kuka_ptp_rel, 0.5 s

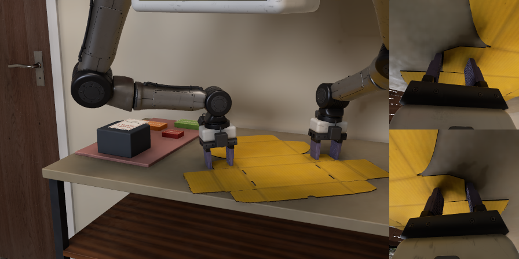R joints 48 9 -84 54 60 -65 4, 519 -50 14, -5 5 -100, 70 -71 -7, 50. L joints -1 31 -43 106 21 -80 90, 297 177 14, 5 -5 -100, 70 -71 7, 50. Torso joints 567. Base. Camera -751 -428 451, 80 53 -27, 55 -84 0

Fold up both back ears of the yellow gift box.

R: PTP_REL {A1 -0.27, A2 0.30, A3 -0.20, A4 1.97, A5 -0.78, A6 -0.56, A7 1.75}
R: GRIP(50.3)
L: PTP_REL {A1 0.82, A2 -0.95, A3 -0.16, A4 -0.47, A5 -0.10, A6 -0.75, A7 -0.03}
L: GRIP(49.7)
